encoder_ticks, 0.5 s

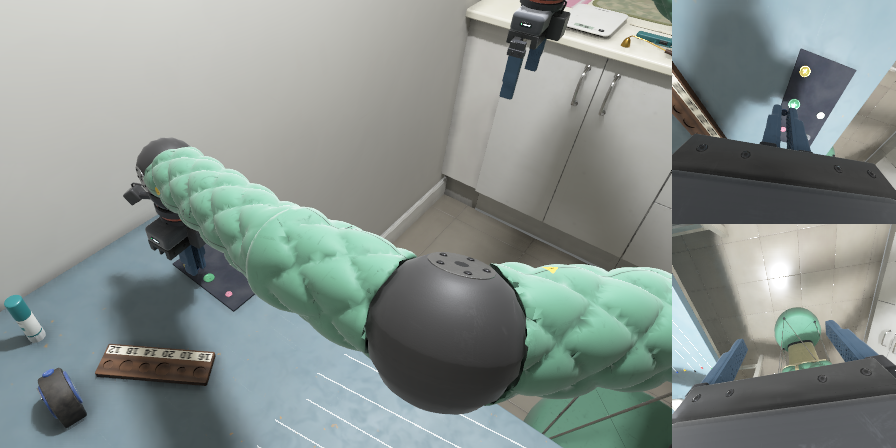R joints 116 28 -83 116 119 -96 92, 542 36 1154, 0 0 -100, 0 -100 0, 110. L joints -58 130 43 80 114 -73 18, 879 525 907, 0 0 -100, 0 -100 0, 9. Torso joints 523. Camera 353 870 1560, 41 -60 -69, -82 -57 1
3371,2364,1106,3373,3404,953,3093,110,1393,3530,2536,2954,3349,1212,2254,9,523

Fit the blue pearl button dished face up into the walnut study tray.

3370,2364,1106,3372,3404,953,3091,110,1488,3429,2452,3009,3323,1200,2200,6,522
